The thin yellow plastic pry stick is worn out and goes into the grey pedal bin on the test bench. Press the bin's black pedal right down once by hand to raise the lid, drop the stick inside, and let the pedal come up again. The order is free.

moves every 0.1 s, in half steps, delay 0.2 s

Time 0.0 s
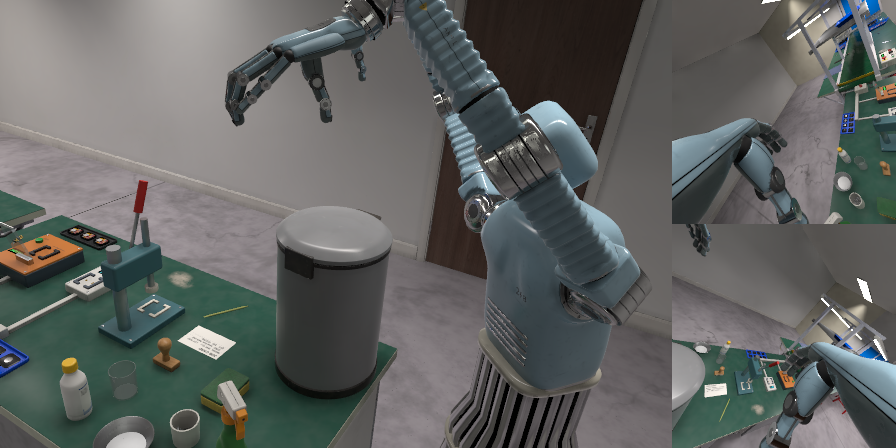C525 R504545560500600500404500472108t516523626i525655627m507655627r489656622l472656603e581559576 L485540437500600500596500528108t516477626i525345627m506345627r489344622l472344603e569546420

hold
L502500500
Rr500488503l500497502
Rr499453501l502470515
R502498500i501500500r500422477l507429508
Rr502428450l509415471
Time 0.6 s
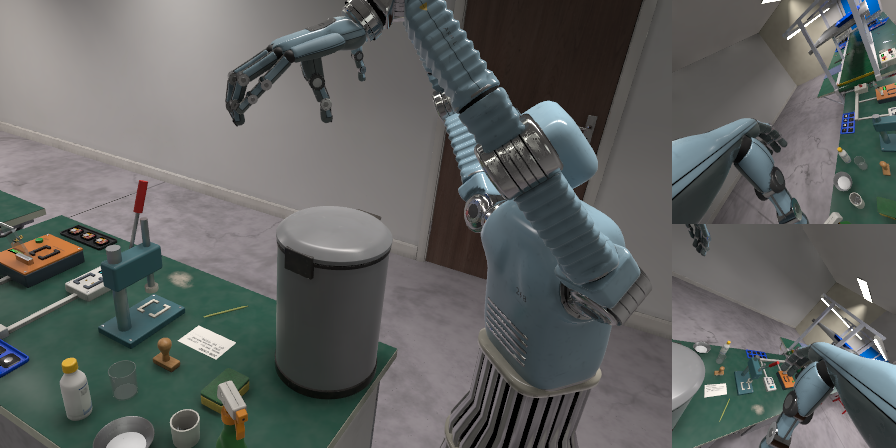C525 R504545560500600500404500472108t516523626i525655627m507655627r489646625l472652606e581559576 L485540437500600500596500528108t516477626i525345627m506345627r489344622l472344603e569546420

Rr502462454l504445448
Rr502489475l501482460
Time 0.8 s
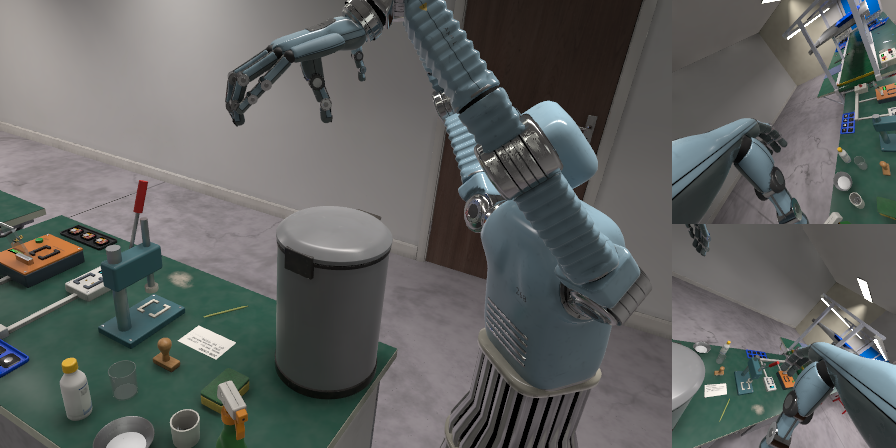C525 R504545560500600500404500472108t516523626i525655627m507655627r488602620l475617619e581559576 L485540437500600500596500528108t516477626i525345627m506345627r489344622l472344603e569546420

Rl500499482
Rt500499499r500499497l501499494
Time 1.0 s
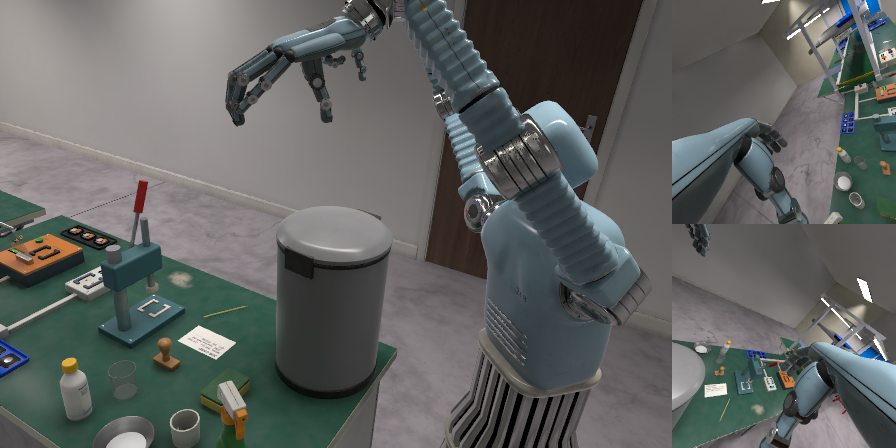C525 R504545560500600500404500472108t516522627i526655627m507655627r490565580l479562583e581559576 L485540437500600500596500528108t516477626i525345627m506345627r489344622l472344603e569546420

Rt500500499l501500497
Rl501500498 Lt518488503i501491496m500496500r500499500
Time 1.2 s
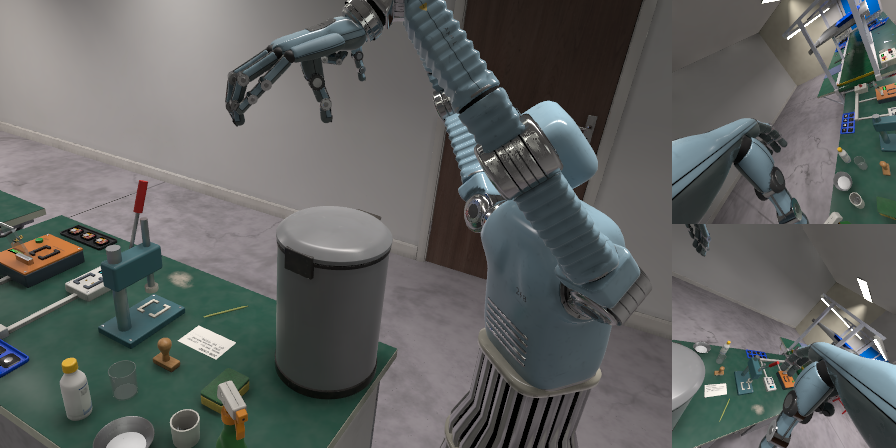C525 R504545560500600500404500472108t516523627i526655627m507655627r491563573l479561567e581559576 L485540437500600500596500528108t516477626i525345627m506345627r489344622l472344603e569546420

Rt500499500l501500498 Lt548461495i501480490m500479497r499490497l499498498
Lt560431473i503466478m499457486r497473489l494493493
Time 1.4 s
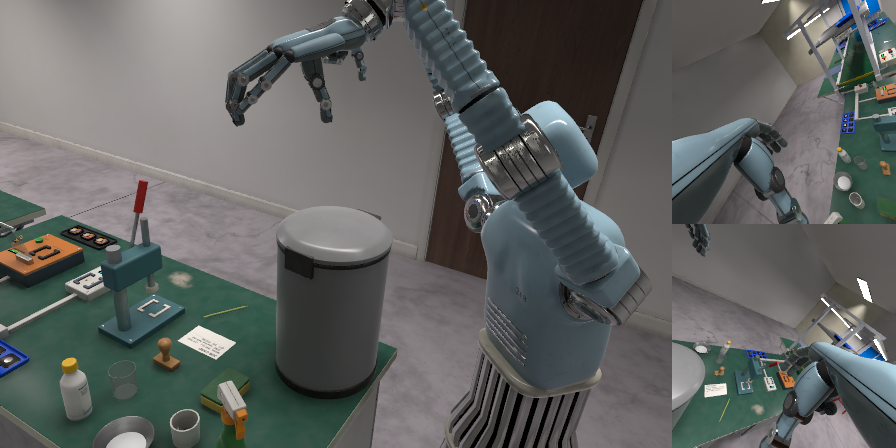C525 R504545560500600500404500472108t516524626i526655627m507655627r490563572l479561565e581559576 L485540437500600500596500528108t516477626i525345627m506345627r489344622l472344603e569546420

Lt537415447i503462465m498452473r494464480l489486485
Lt493423441m498465470r494469477l486483479
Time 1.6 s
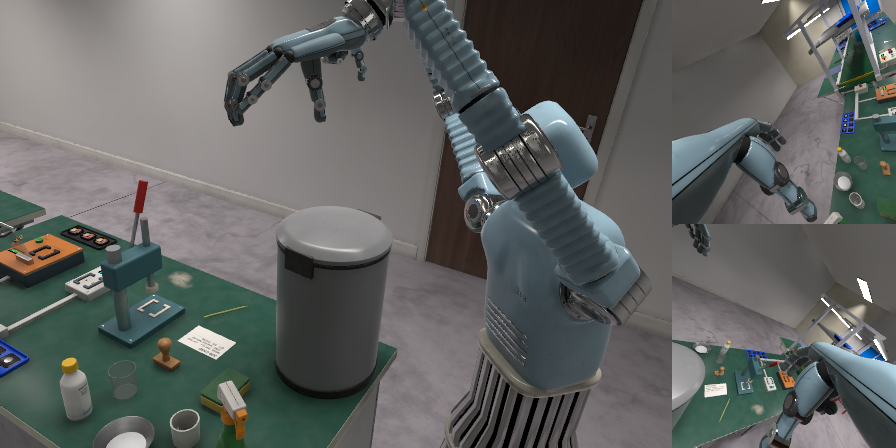C525 R504545560500600500404500472108t516525626i526655627m507655627r490563572l479561564e581559576 L485540437500600500596500528108t540462629i526334623m507336627r488341622l472344603e569546420

Lt478454462i501489484m499483480r496482482l489487481
Lt483483487m500496494r498492489l495496493
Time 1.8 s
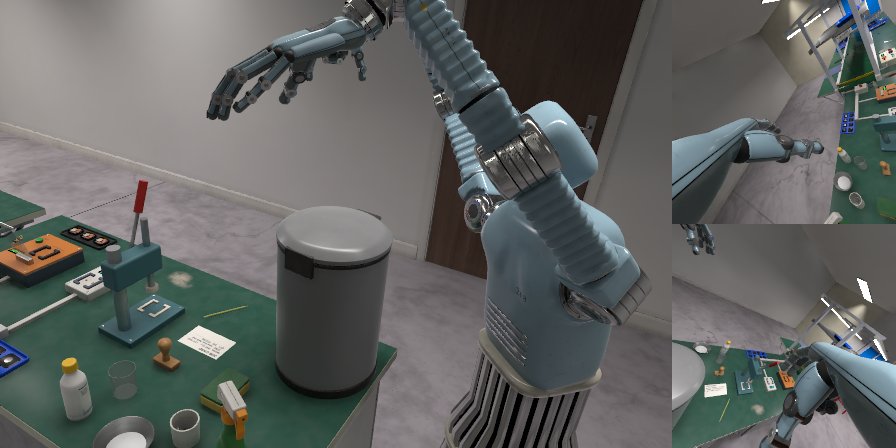C525 R504545560500600500404500472108t516523626i526655627m507655627r490563572l479561563e581559576 L485540437500600500596500528079t584393588i528301596m505294606r484309606l464335594e569546420

Lt491496500i501504506m500509512r499497495
Lt493504510i503511516m500561543r500522522l500505506
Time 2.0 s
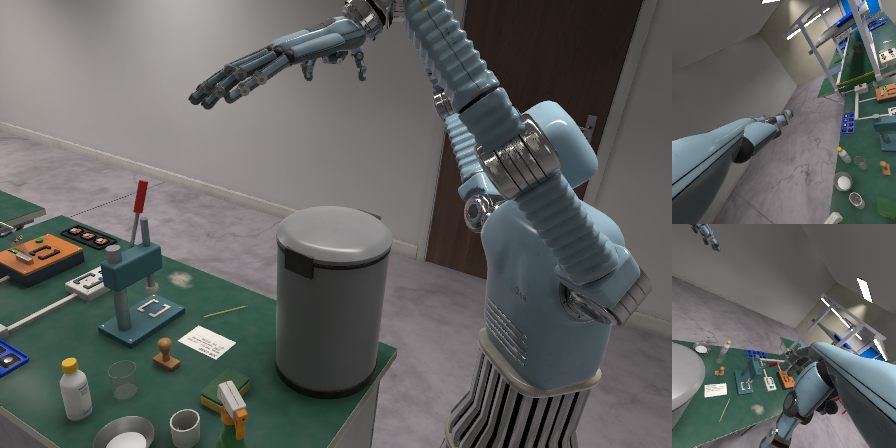C525 R504545560500600500404500472108t516523626i526655627m507655627r490563572l479561563e581559576 L485540437500600500596500528059t568366565i529297588m505285595r482300596l458328584e569546420

Lt488510517i503525530m501626524r506594539l508552529
Lt481515518i502529530m501630465r509635495l519600508
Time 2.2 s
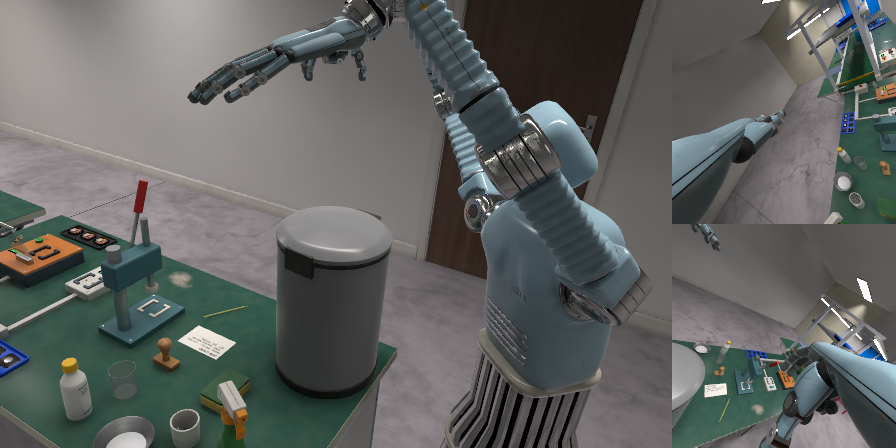C525 R504545560500600500404500472108t516523626i526655627m507655627r490563572l479561563e581559576 L485540437500600500596500528054t562363564i529297589m505287598r481297592l457329586e569546420

Lt481511511i500522519m500580437r508607442l519599461
Lt487506503i500512509r503544438l520549442
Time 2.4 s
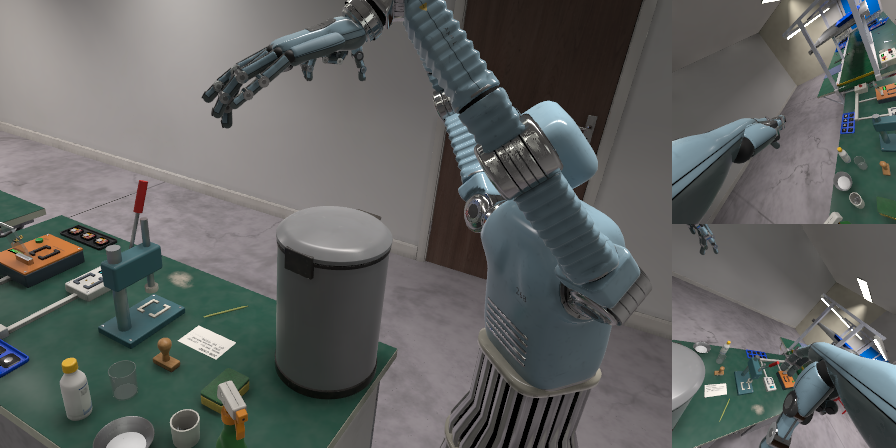C525 R504545560500600500404500472108t516523626i526655627m507655627r490563572l479561563e581559576 L485540437500600500596500528017t556367573i532309606m506358638r483336624l460345603e569546420

Lt493505503i500505503m500504487l504510464
Lt497503501m500501492r500500494l499500489
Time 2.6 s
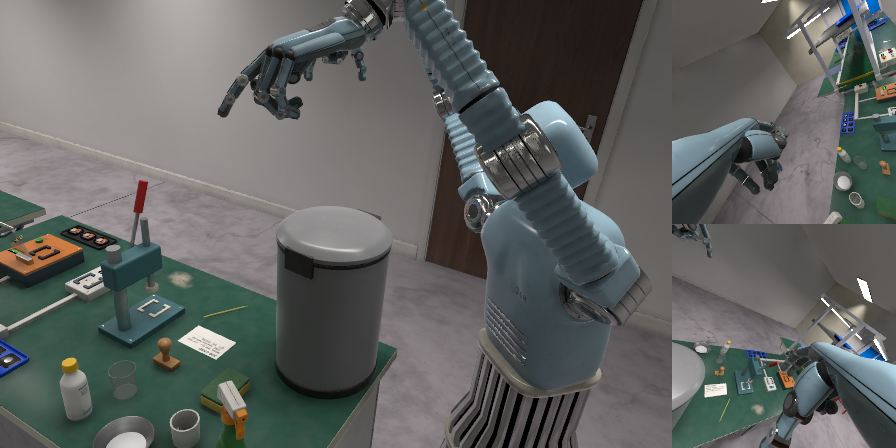C525 R504545560500600500404500472108t516523626i526655627m507655627r490563572l479561563e581559576 L485540437500600500596500528000t539377584i532330625m506436581r491441578l479440580e569546420

R500504498t500505500i500494500m500494500 Lt498502500i500501501m500499494r500500497l500499497
R490522500500502500500t500509502i500488500m500488500 Lt499501501
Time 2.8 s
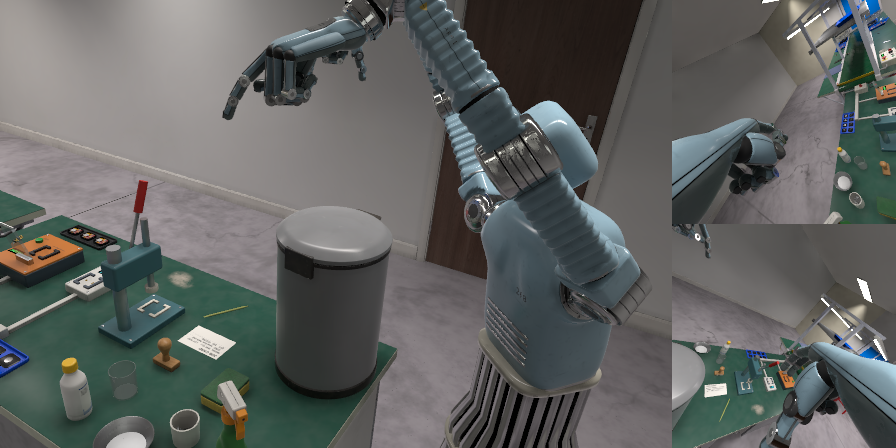C525 R504545560500600500404500472108t516523626i526655627m507655627r490563572l479561563e581559576 L485540437500600500596500528000t536378584i532332626m506438575r491442566l479443560e569546420

R478544505500504500500t500510501i500488500m500488500
R467568509500506500500t500510500i500488500m500488500 Ll501500499
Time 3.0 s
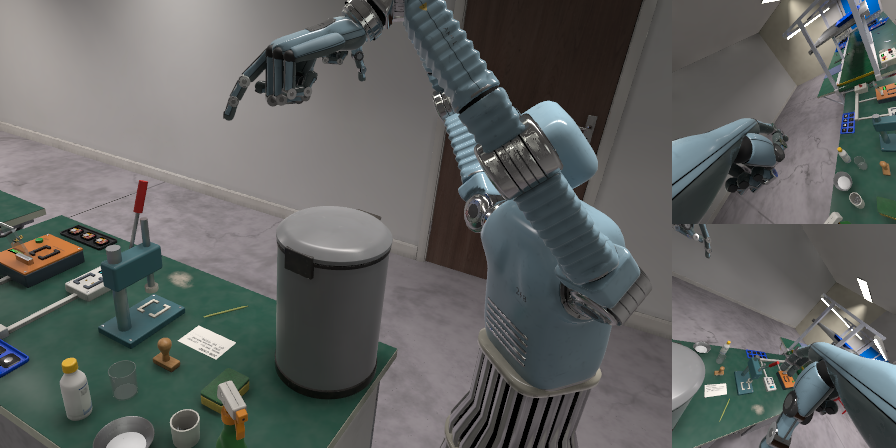C525 R504545560500600500404500472108t516524626i526653627m507653627r490563572l479561563e581560576 L485540437500600500596500528000t535380585i532333627m506438570r491442564l478442558e569546420

R459584509500506500500t500512500i500488500m500488500
R455592508500506500500i500488500m500488500
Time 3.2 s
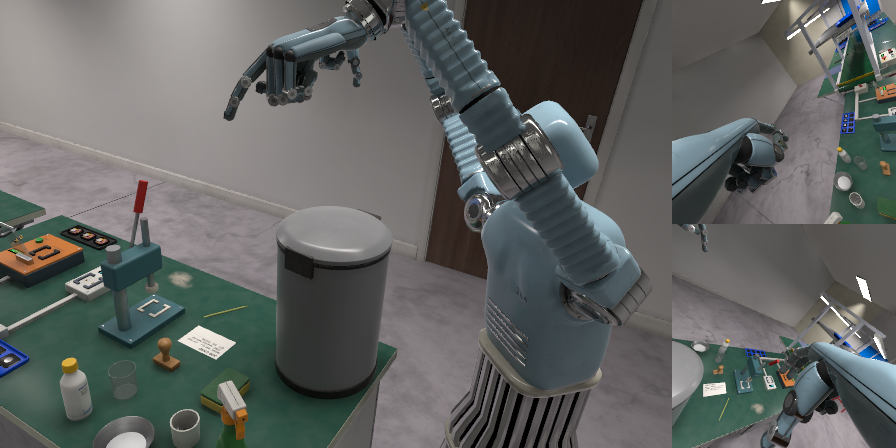C525 R501550561500600500403500474097t516531628i526644627m506644627r490563572l479561563e580564579 L485540437500600500596500528000t534381586i532333627m506437569r491442563l478442557e569546420

R455594508500506500500i500488500m500488500
R457594507500506500500t500505499i500488500m500488500
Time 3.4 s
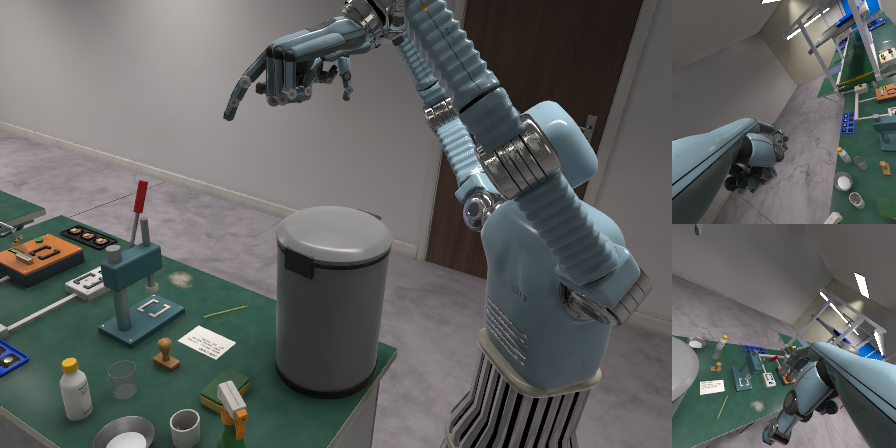C525 R497559562500600500403500476083t516537629i526636627m506636627r490563572l479561563e576572584 L485540437500600500596500528000t534381586i532333627m506437569r491442563l479442557e569546420

R457594507500508500500t500508500i500488500m500488500
R457594507500508498500t500511500i500489500m500488500
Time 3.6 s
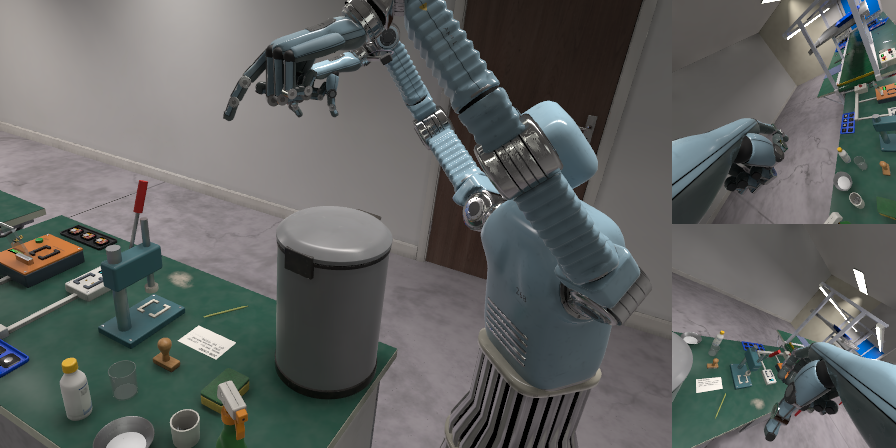C525 R491570563500600500402500479070t516542628i526628627m506628627r490563572l479561563e571582587 L485540437500600500596500528000t534381586i532333627m506437569r491442563l479442557e569546420

R456596505500508498500t500511500i500495500m500495500e490564508
R456596503500508500500t500511499i500496500m500496500
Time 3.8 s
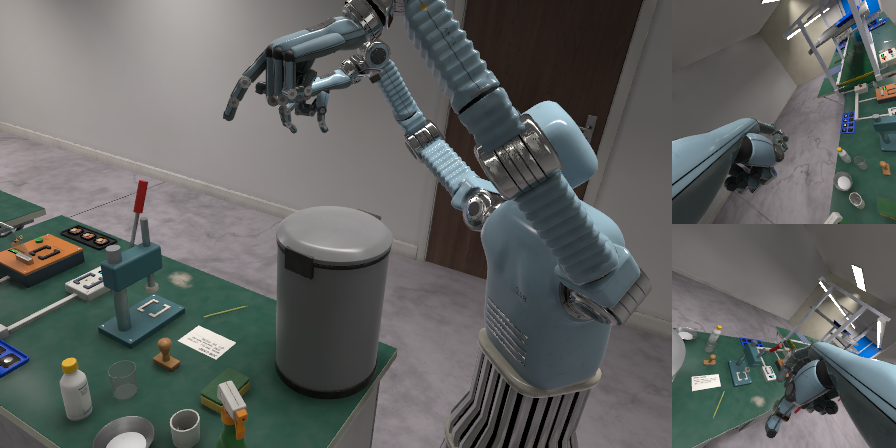C525 R486581564500600500402500482059t516545628i526620627m506620627r490563572l479561563e567592589 L485540437500600500596500528000t534381586i532333627m506437569r491442563l479442557e569546420

R456594503500510500500t500511499
R456596503500510498500t500499500i500499500m500499500
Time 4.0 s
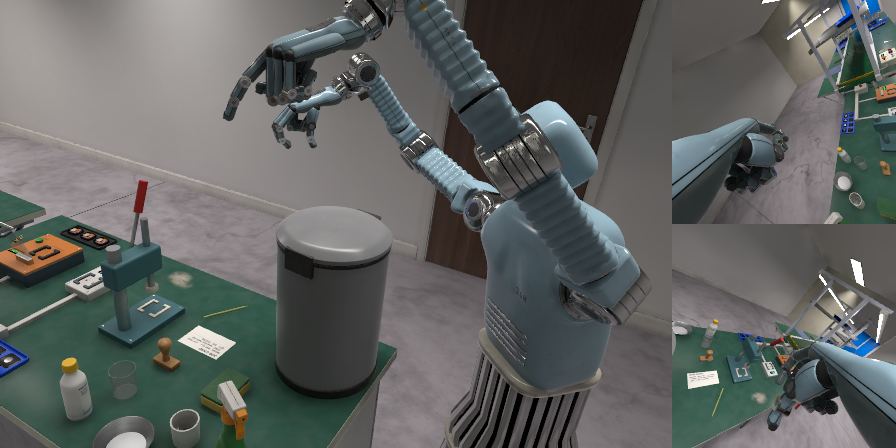C525 R481592564501600500401501485045t516553628i526614627m506614627r490563572l479561563e566600589 L485540437500600500596500528000t534381586i532333627m506437569r491442563l479442557e569546420

R458596503500510498500t500503500i499496499m500496499r500500498l501500498
R457596501500510500500t500505499i500499500m501500500r500501500l501500500
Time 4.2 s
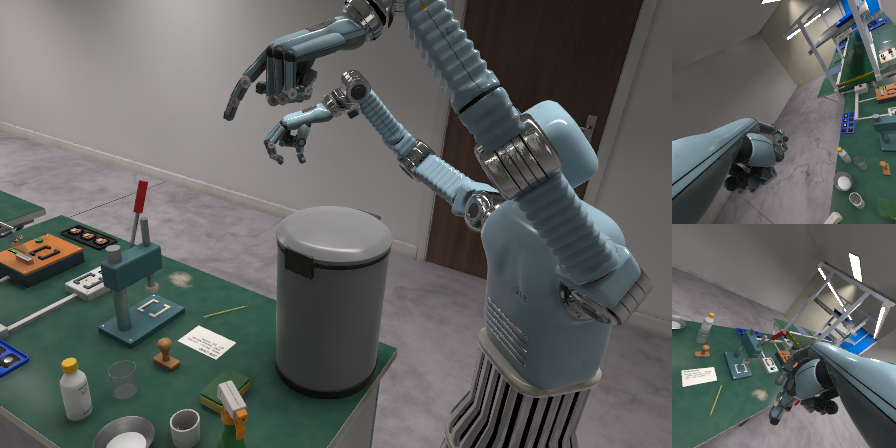C525 R476602565501600500401501489037t516560627i526613627m506613627r490563572l479561563e565606590 L485540437500600500596500528000t534381586i532333627m506437569r491442563l479442557e569546420

R457596501498510500500t500504499i500501500r500500501
R457596501498510498500t500504499
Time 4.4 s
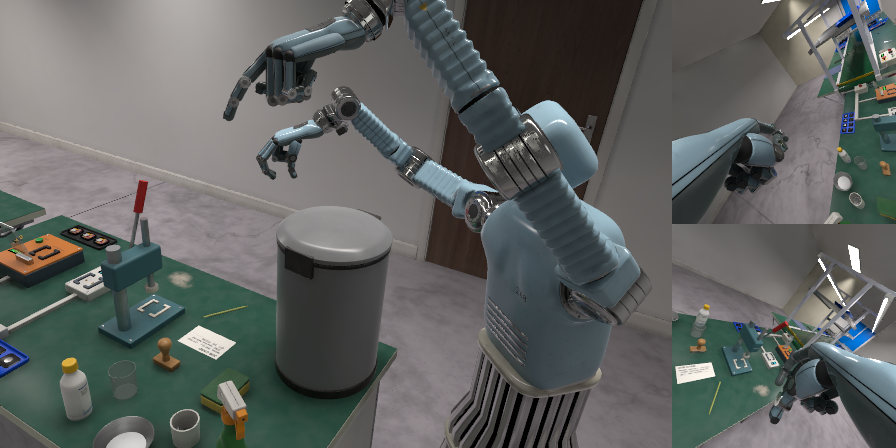C525 R471613565502600499400502493037t516559628i525612627m506612627r490563571l479561562e565611590 L485540437500600500596500528000t534381586i532333627m506437569r491442563l479442557e569546420

R457596499500510498500i500501500
R456596497500512500500t500501500
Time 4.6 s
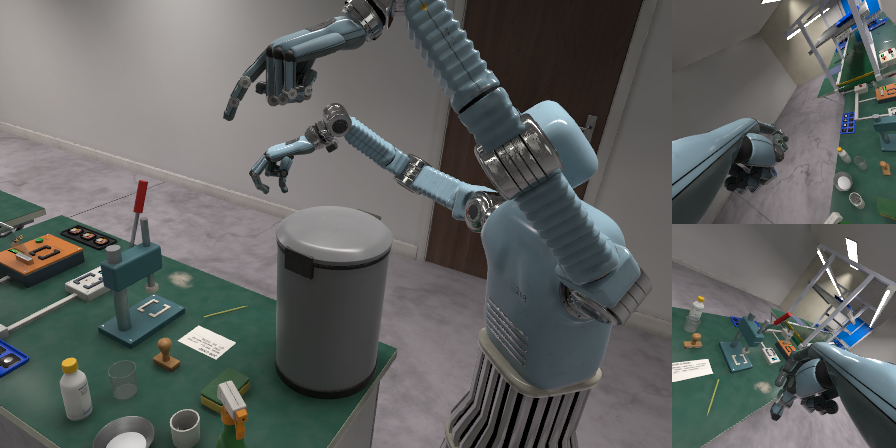C525 R466624565502600499400502497031t516564627i525611627m507612627r491563571l479561563e564616589 L485540437500600500596500528000t534381586i532333627m506437569r491442563l479442557e569546420

R458596497498512500500m499500500
R459596499498512498500
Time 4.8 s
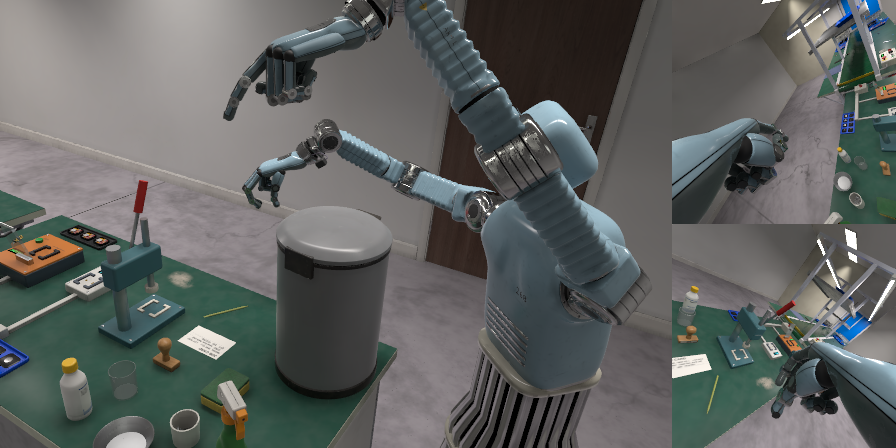C525 R462635565504600498400504500030t516566626i525612627m507613627r491563572l479561563e562620588 L485540437500600500596500528000t534381586i532333627m506437569r491442563l479442557e569546420

R459598499500512498500
R458596497500512498500
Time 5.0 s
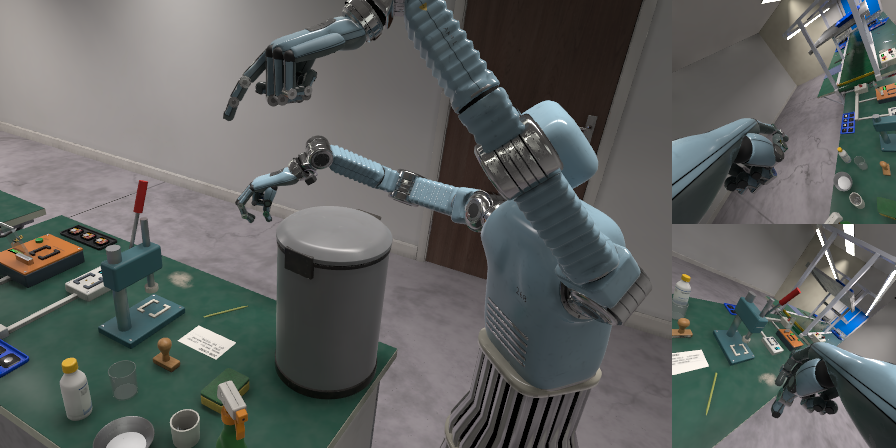C525 R457646565504600497400504505030t516566627i525612627m507613627r491563572l479561563e560625586 L485540437500600500596500528000t534381586i532333627m506437569r491442563l479442557e569546420

R460590496500512498500
R469574496500510500500
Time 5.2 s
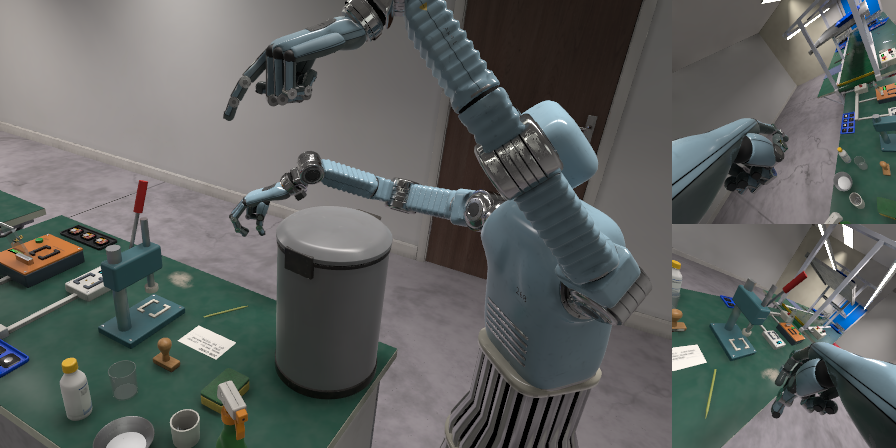C525 R452657564505600497401506509030t516566627i525612627m506613627r491563572l479561563e557631582 L485540437500600500596500528000t534381586i532333627m506437569r491442563l479442557e569546420

R477554497500508500500
R488528501
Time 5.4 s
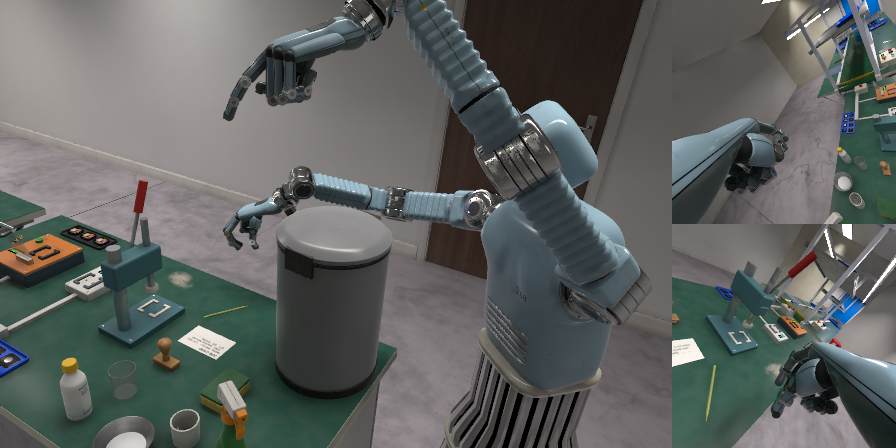C525 R448668564507600496401507514030t516566627i525612627m506613627r491563572l479561563e554635578 L485540437500600500596500528000t534381586i532333627m506437569r491442563l479442557e569546420

hold
hold
